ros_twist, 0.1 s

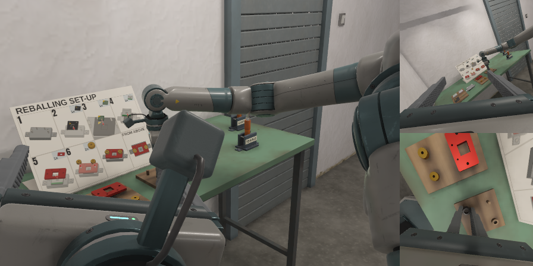R 719 -108 826, 0 0 -100, 70 -71 0, 23. L 338 447 1171, 78 -62 -7, -61 -73 -30, 128. Base. Camera 86 655 1316, 50 -80 -33, -85 -53 -2

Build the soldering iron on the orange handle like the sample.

right_twist: {linear: {x: 0.006, y: -0.001, z: 0.126}, angular: {x: -0.02, y: 0.02, z: 0.18}}
right_gripper: {position: 0.001}
left_twist: {linear: {x: 0.000, y: 0.000, z: 0.000}, angular: {x: 0.00, y: 0.00, z: 0.00}}
left_gripper: {position: 0.128}
cmd_vel: {linear: {x: 0.000, y: 0.000}, angular: {z: 0.00}}
